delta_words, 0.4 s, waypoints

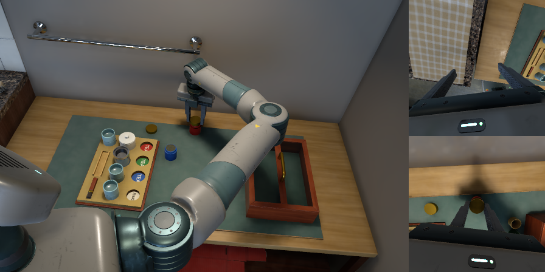R 38 937 962, 4 99 13, 97 -1 -25, 45. L -677 735 720, 0 100 0, 96 0 27, 128. Base. Camera 1015, 6 73 68, 100 -8 0

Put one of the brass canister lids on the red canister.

R down 13 tipaway 0 close 10 L right 0 B500500500
